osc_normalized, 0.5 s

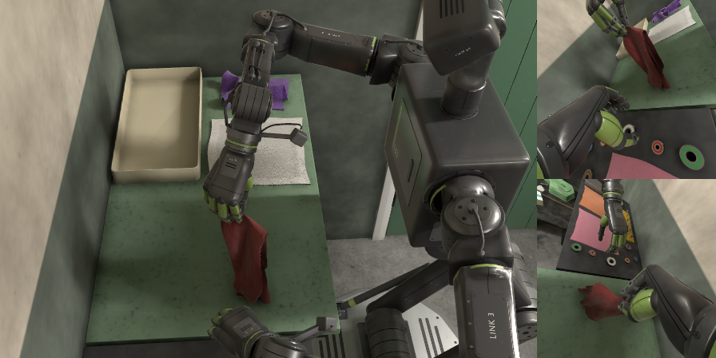R 434 80 1073, 1 -1 -100, 47 88 0, 1, tips 16 33 124, 21 49 125, 5 49 126, -12 47 122, -27 49 109. L 427 299 982, 8 -15 -99, -50 85 -17, 50, tips 15 -14 125, 21 -79 126, 4 -80 126, -12 -80 122, -28 -81 110. Base. Camera 415 799 1959, -4 -67 -74, -100 6 0

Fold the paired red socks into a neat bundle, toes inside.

[0.000, -0.002, 0.002, 0.000, 0.000, 0.000, 1.00, 0.000, 0.000, 0.000, 0.004, -0.001, 0.006, 0.000, -0.004, -0.006, 0.000, 0.000, 0.000, 0.000, 0.000, 0.000, 0.000, -0.002, 0.001, 0.000, 0.000, 0.000, -0.05, 0.000, 0.000, 0.000, 0.000, 0.000, 0.000, 0.000, 0.000, 0.000, 0.000, 0.000, 0.000, 0.000, 0.000, 0.000, 0.000, 0.000, 0.000]
